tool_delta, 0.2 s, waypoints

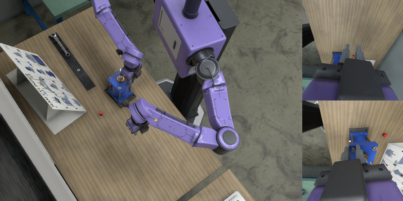R 37 1515 789, 0 100 0, -63 0 -78, 22. L 70 1427 505, 0 100 0, -83 0 -55, 22. Base. Camera 1688, 8 91 41, 100 -9 0

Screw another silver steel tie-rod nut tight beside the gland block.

R500500500500499426500 L500500500500500500500 B500500500
